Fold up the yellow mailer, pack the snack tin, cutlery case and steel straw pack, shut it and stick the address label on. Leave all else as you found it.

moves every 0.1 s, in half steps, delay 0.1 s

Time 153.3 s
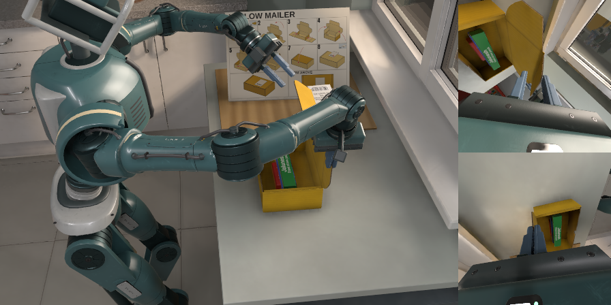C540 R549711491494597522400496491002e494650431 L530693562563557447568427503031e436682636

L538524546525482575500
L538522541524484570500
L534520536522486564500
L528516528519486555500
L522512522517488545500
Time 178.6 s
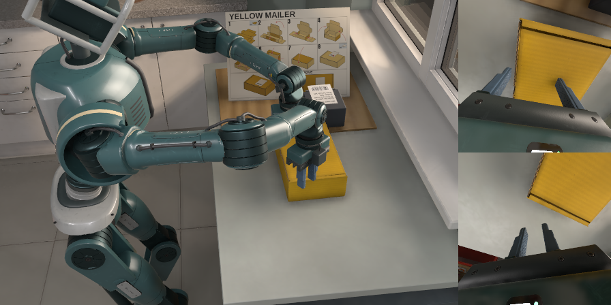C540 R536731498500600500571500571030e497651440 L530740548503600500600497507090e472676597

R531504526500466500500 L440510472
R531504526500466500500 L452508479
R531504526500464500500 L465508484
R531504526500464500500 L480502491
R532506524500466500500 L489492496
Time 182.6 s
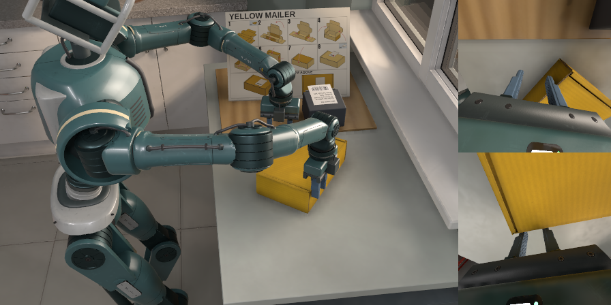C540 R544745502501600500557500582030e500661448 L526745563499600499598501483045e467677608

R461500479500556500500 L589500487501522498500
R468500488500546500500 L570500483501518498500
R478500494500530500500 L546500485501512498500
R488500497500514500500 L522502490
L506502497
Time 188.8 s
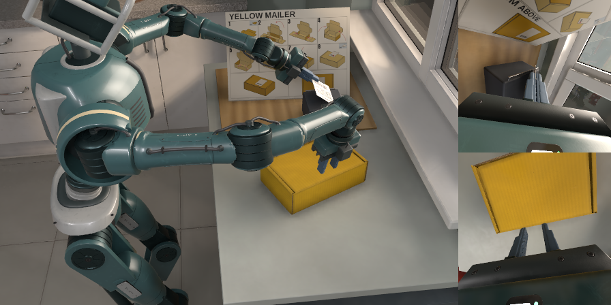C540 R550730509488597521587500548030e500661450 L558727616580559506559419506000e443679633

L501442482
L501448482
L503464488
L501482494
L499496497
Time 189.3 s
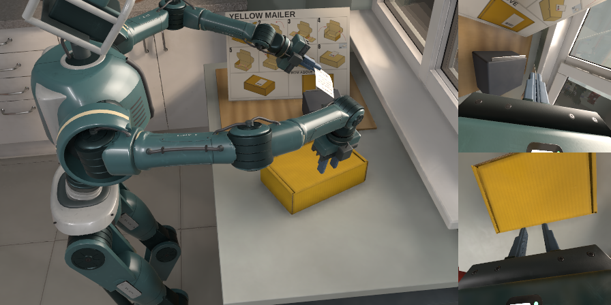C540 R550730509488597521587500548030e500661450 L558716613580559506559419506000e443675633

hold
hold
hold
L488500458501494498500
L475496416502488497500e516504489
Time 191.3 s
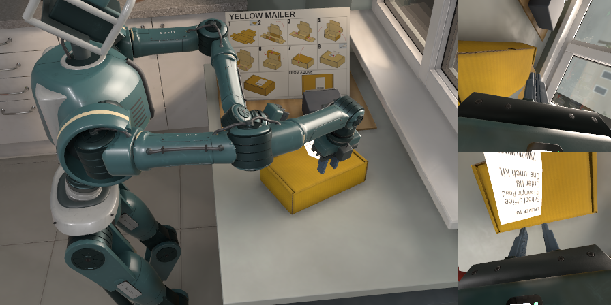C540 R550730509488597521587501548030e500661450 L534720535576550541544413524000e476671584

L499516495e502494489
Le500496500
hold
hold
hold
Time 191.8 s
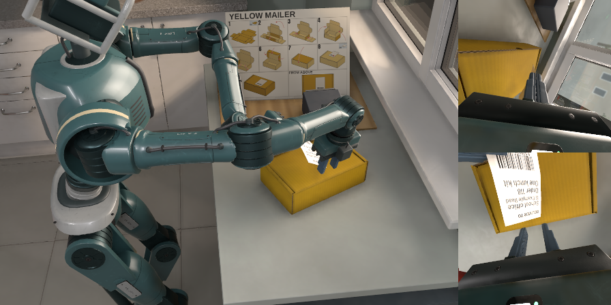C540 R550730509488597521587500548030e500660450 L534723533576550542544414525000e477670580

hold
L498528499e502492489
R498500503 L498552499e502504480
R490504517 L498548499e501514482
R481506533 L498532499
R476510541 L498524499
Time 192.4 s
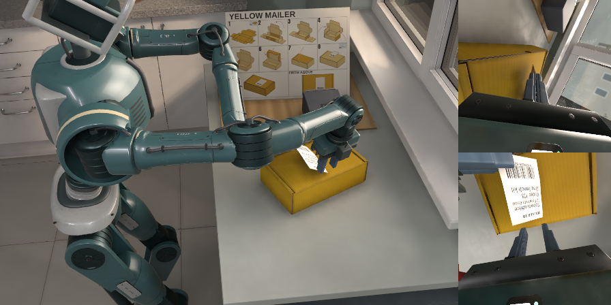C540 R549730510488597521588500548030e500660451 L534730533576550542544413525000e477671577

R476514541 L500522500
R481524533 L500514500
R487534522
R494534510501500498500
R498530503
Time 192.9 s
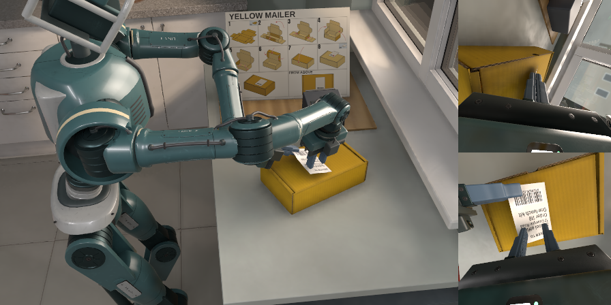C540 R544736520488597521587501548030e501663455 L534735533576550542544414525000e477674576

R500524500
R500518500
R501512498
hold
hold
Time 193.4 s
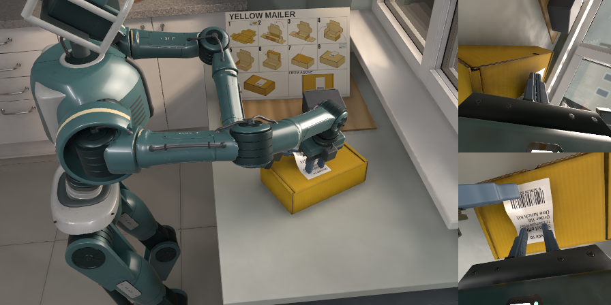C540 R543739520489597522588500548030e501665456 L534735533576550542544414525000e477674576

L502500501
hold
hold
hold
L502500501500500500514
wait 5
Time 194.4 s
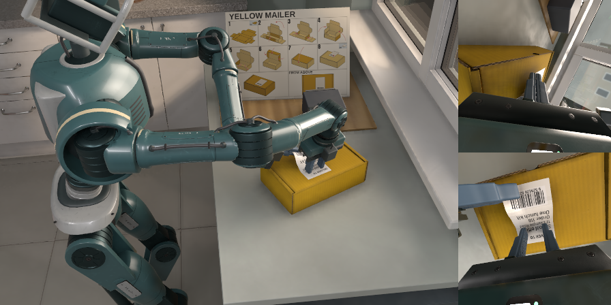C540 R543739520489597522588500548030e501665456 L534734533576550542544414525000e477674576

hold
L498504496
L496502495
L488498493e501492494
L477496488e503482483
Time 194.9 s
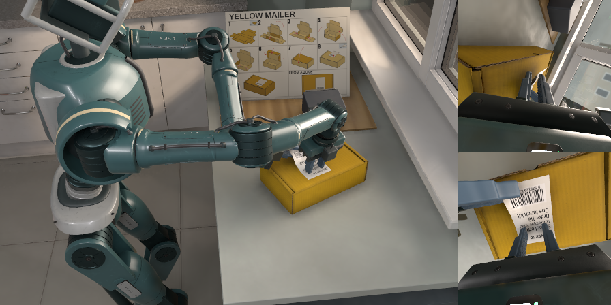C540 R543739520489597521588500548030e501665456 L532734532576550541544414525014e477673576

L468498483e502484480
L465500472e502494473
L473504456
R502508497 L485508451
R501500494 L495520469
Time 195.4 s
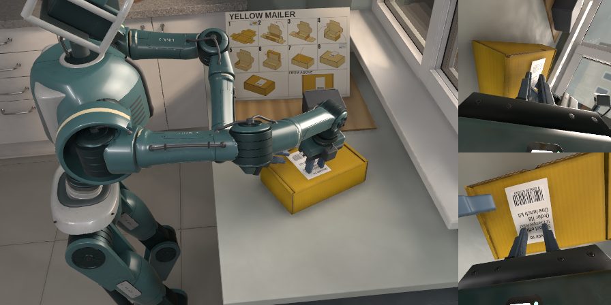C540 R543739520489597521588500548030e501665456 L525734525576550541544414525014e478671570

R504496489 L501524491
R510496483 L500516500
R509500485
R506510490
R501512503
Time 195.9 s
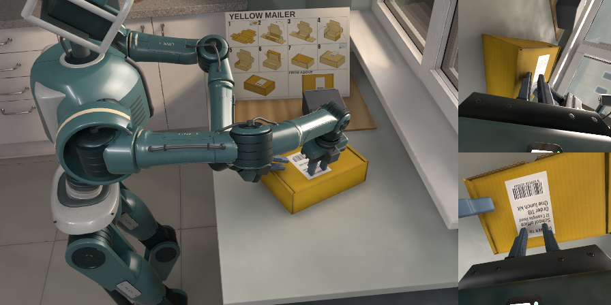C540 R545739517489597521588500548030e501664454 L525737522576549542543413525013e478674566

R492510518
R485512533497500501500
R478512541492500498500
R478512541490500494500
R476512541488498493500
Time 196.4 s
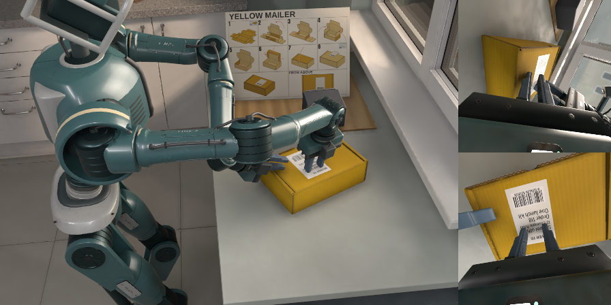C540 R543740522491598517588500548030e501664458 L525737523576549543543413524013e478674566

R477512542485498494500
R477512542485500494500
R477512542486500492500
R477512540488500493500
R476510541490500494500
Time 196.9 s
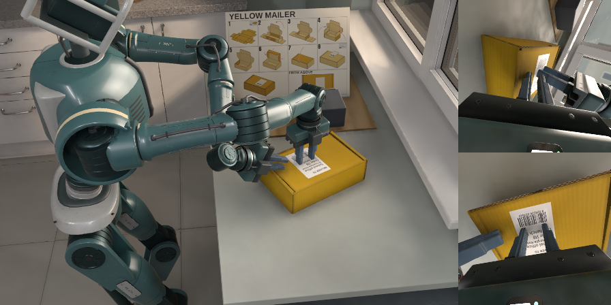C540 R538740531499600503588500548030e500661469 L524737523576549543543413524013e478674565

R475510546
R478510541
R486508524
R492508514
hold
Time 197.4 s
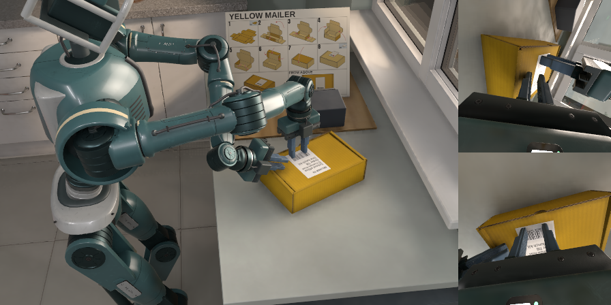C540 R534741538501600499588500548030e498661477 L525737523576549543543413524013e478674565

hold
R500486504503500502510 L503492499497502501527
R504464498 L502474501
R522442474 L498450511499500502500
R535436453 L496434523
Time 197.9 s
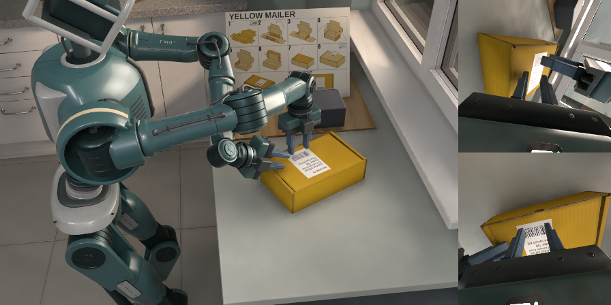C540 R535734536500600500587500549040e498657474 L524732524576550542544413525034e478670568

R548444438 L495432532
R552458431 L494436538e496424535
R554466428 L492440544
R552470431 L492444542
R534482458 L494466529
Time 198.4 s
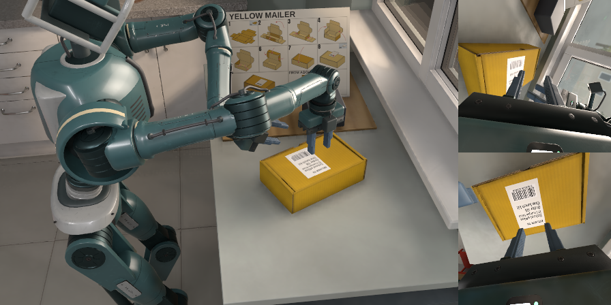C540 R549723518500600501587500548040e499653463 L522715533576550542544414525040e477655578

R513494487
R501500498
hold
hold
L500500500
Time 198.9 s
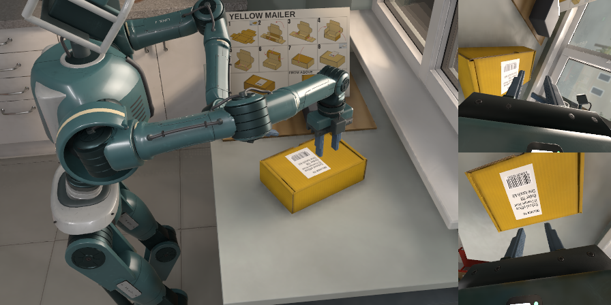C540 R550722516500600500587500548040e499653463 L522713535576550542544414525040e476653580

hold
hold
hold
hold
hold
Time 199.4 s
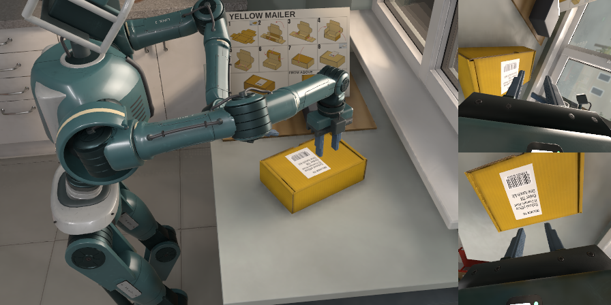C540 R550722517500600500587500548040e499653463 L522713535576550542544414525040e476653580

hold
hold
hold
hold
hold
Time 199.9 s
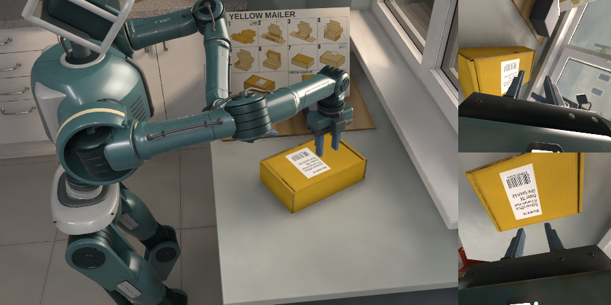C540 R550722517500600500587500548040e499653463 L522713535576550542544414525040e476653580

done
